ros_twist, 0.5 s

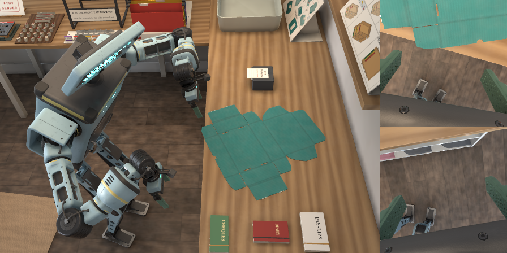R 488 -246 973, 27 10 -96, 34 -94 0, 110. L 470 214 987, 28 7 -96, 33 -95 3, 110. Base. Camera 928 -950 2265, -27 61 -75, 94 33 -7

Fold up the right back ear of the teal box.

right_twist: {linear: {x: 0.000, y: 0.000, z: 0.000}, angular: {x: 0.00, y: 0.00, z: 0.00}}
right_gripper: {position: 0.110}
left_twist: {linear: {x: -0.007, y: 0.007, z: -0.002}, angular: {x: 0.01, y: 0.03, z: 0.03}}
left_gripper: {position: 0.110}
cmd_vel: {linear: {x: 0.000, y: 0.000}, angular: {z: 0.000}}
